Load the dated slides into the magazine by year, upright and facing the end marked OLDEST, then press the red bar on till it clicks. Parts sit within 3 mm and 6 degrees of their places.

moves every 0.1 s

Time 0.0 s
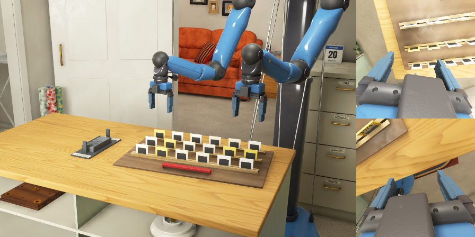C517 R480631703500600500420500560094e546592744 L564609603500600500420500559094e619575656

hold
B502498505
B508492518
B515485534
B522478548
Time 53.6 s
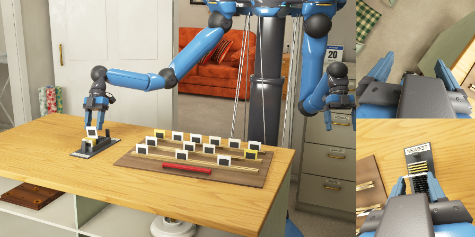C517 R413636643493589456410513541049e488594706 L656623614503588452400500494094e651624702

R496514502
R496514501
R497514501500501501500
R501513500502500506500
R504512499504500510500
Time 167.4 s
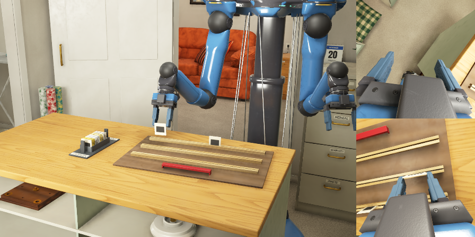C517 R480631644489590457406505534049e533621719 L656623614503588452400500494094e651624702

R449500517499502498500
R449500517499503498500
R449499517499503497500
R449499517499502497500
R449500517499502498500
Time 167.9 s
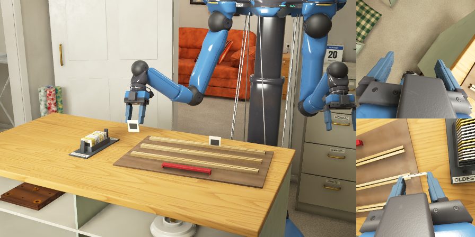C517 R452631653492589456408511538049e518616717 L656623614503588452400500494094e651624702

R449500517499502499500
R449499517500502499500
R451499517500502499500
R455500516
R464502512
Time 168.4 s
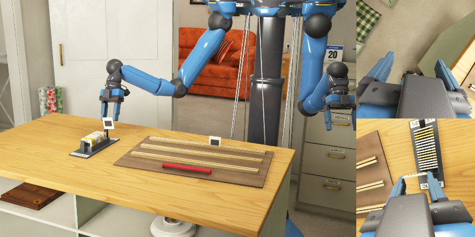C517 R425631662494589455409513540049e500607716 L656623614503588452400500494094e651624702

R478504507
R490504504
hold
hold
hold
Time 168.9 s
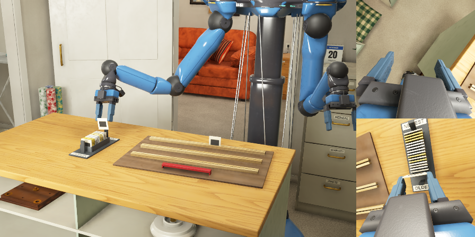C517 R421633663493589456409513540049e496605717 L656623614503588452400500494094e651624702

hold
hold
R498506500
R497512501
R496515501
R496515502
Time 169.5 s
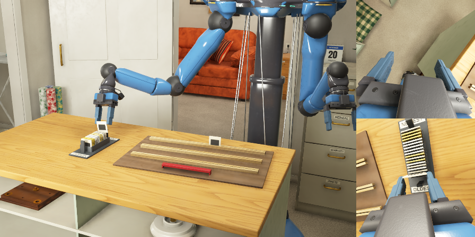C517 R420637663493589456409513540049e496605717 L656623614503588452400500494094e651624702

R496514502
R497514502
R500513501502500505500
R503512499504500510500
R503511499504500509500
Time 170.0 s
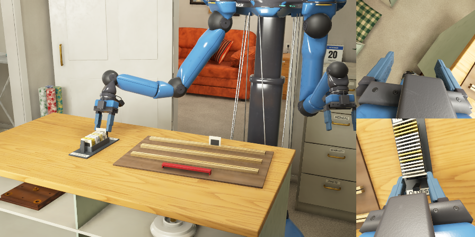C517 R419645663487590458409505540049e500608717 L656623614503588452400500494094e651624702

R502509499502500505500
R501505500501500502500
R500502500
hold
hold
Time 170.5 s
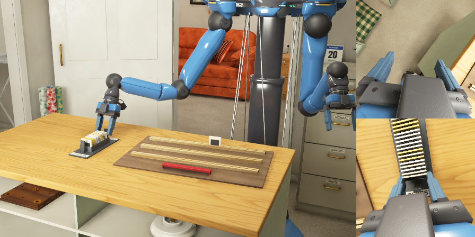C517 R420647663482590460408500540049e502609717 L656623614503588452400500494094e651624702

R500500500500500500513
hold
hold
hold
R501498500
R501493500
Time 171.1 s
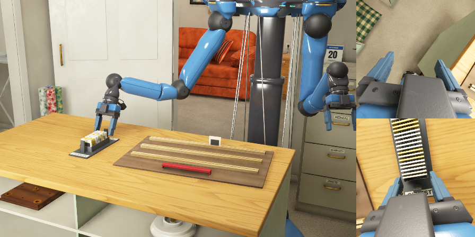C517 R420647663482590460408500540062e502609717 L656623614503588452400500494094e651624702

R501487500
R503479499
R509474499
R524482497
R539493495
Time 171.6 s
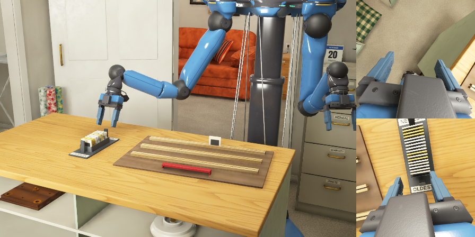C517 R425637663482590460408500540062e504611717 L656623614503588452400500494094e651624702

R549499494500499499500
R553500493
R554500493500499500500
R554500493500498500500
R554501493
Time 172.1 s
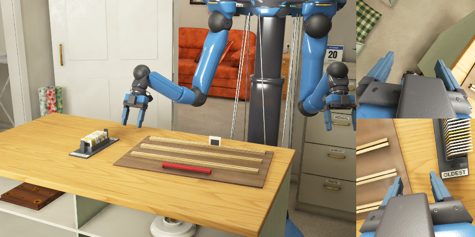C517 R453637659483590460408499539062e524619721 L656623614503588452400500494094e651624702

R554501493500498499500
R555501493500498499500
R555500493500498499500
R554500493500498500500
R554500493500498500500
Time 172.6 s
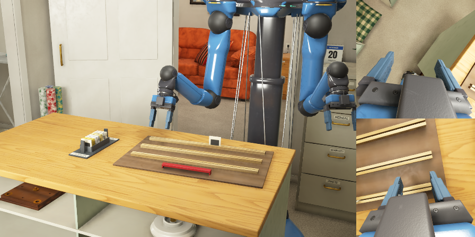C517 R483637656484590460407499536062e541624730 L656623614503588452400500494094e651624702

R554500493500498499500
R554501493500498499500
R553501493
R553500493499498499500
R554500493
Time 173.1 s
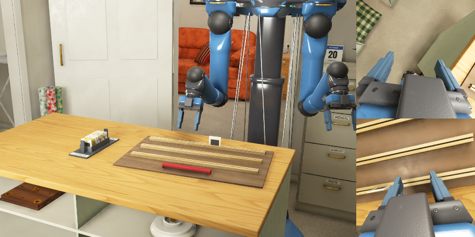C517 R510637653485590459406499534062e549624740 L656623614503588452400500494094e651624702

R553501493
R549502493500499500500
R543503494
R531503496
R519502497
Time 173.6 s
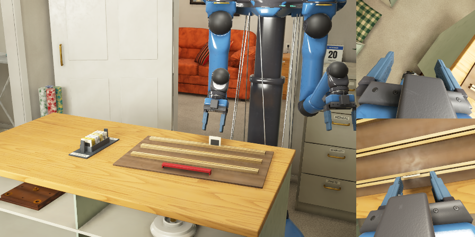C517 R536638650485590459405499532062e548624744 L656623614503588452400500494094e651624702

R509501498
hold
hold
R500500500
R500501500
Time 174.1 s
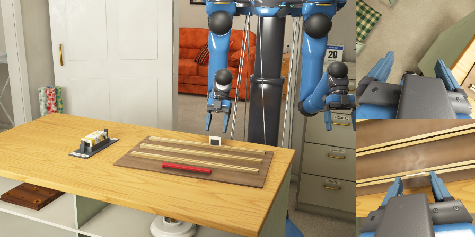C517 R540638649486590459405500532062e548624744 L656623614503588452400500494094e651624702

R500504500
R500508500
R500514500
R500518501
R500515501
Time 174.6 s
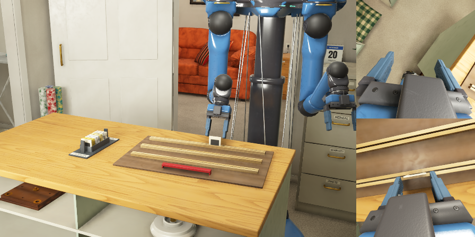C517 R540645649486590459405500532062e548624747 L656623614503588452400500494094e651624702

R500509500
R500504500
hold
hold
R500500500500500500483
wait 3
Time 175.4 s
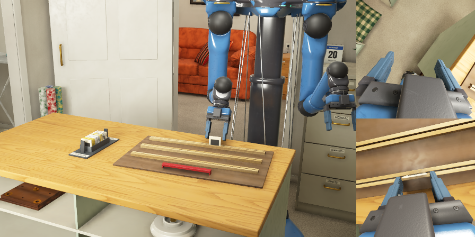C517 R540647649486590459405500532062e548623748 L656623614503588452400500494094e651624702

hold
hold
hold
R500499500
R500497500500500500495
R500491500
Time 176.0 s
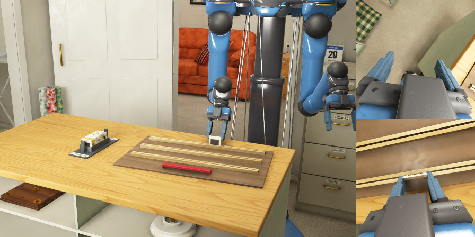C517 R540646649486590459405500532049e548623747 L656623614503588452400500494094e651624702

R500484501
R497473501
R492465501
R477472503
R462484505
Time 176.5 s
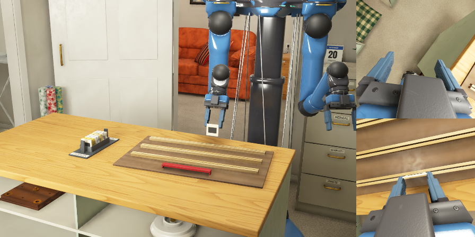C517 R535633650486590459405500532049e548624741 L656623614503588452400500494094e651624702

R452493506500501499500
R447498507
R446500508499501499500
R446500508499502499500
R447500507499502499500
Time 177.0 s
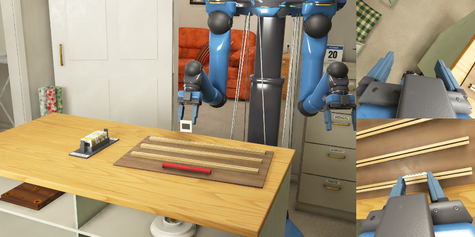C517 R506631654488590458406503533049e547624735 L656623614503588452400500494094e651624702

R447500507499502499500
R446500507500502498500
R446500507500502498500
R446500507499502498500
R447500508499502498500
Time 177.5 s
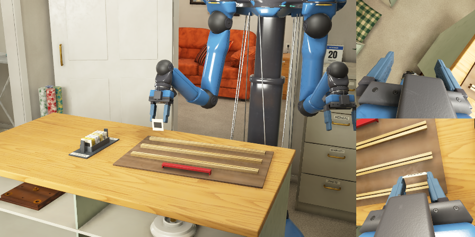C517 R477631657491590457407508536049e534622725 L656623614503588452400500494094e651624702

R447500508499502498500
R447500507499502499500
R447499507499502499500
R447499507
R447500507500501499500
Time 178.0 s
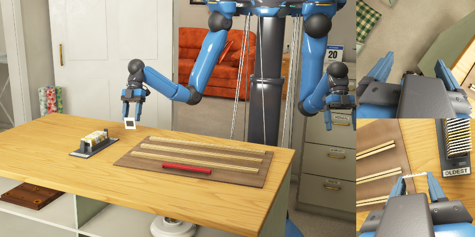C517 R450631661493589456408512538049e514616720 L656623614503588452400500494094e651624702

R447500508
R451500507499501500500
R458501506
R471503504
R484504502
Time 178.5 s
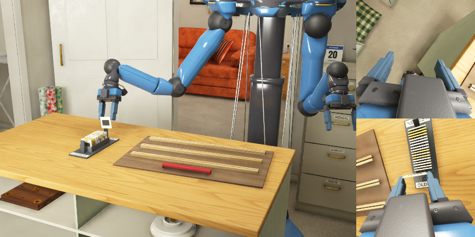C517 R423632664494589455409514539049e497606718 L656623614503588452400500494094e651624702

R494503501
R499501500
hold
hold
hold
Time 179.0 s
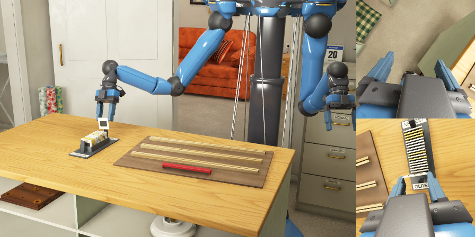C517 R422633665493589455409513539049e497606718 L656623614503588452400500494094e651624702

R499506500
R497512501501500499500
R496514502
R496514502
R497515502
